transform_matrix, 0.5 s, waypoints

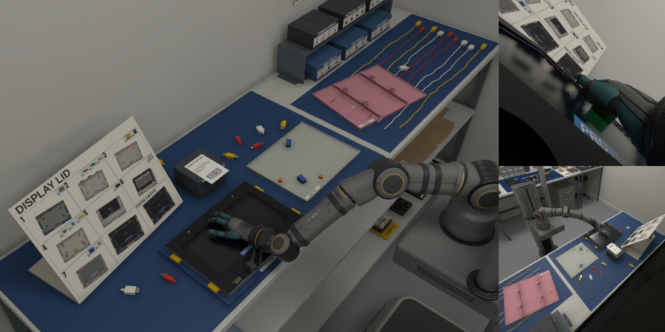R 572 439 -4, 60 4 -80, 80 -2 60, 14, tips 58 73 73, 25 96 99, 5 103 104. Base. Camera -118 1131 1169, 48 -55 -68, -76 -65 0
matrix: -0.003 0.801 0.598 0.572 0.999 -0.025 0.038 0.439 0.045 0.598 -0.800 -0.004; gripper: 0.014; thumb: 0.058 0.073 0.073; index: 0.025 0.096 0.099; middle: 0.005 0.103 0.104
base: 0.000 0.000 0.000

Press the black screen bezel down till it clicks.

matrix: -0.004 0.801 0.598 0.570 0.999 -0.023 0.037 0.438 0.044 0.598 -0.800 -0.024; gripper: 0.003; middle: 0.005 0.102 0.104
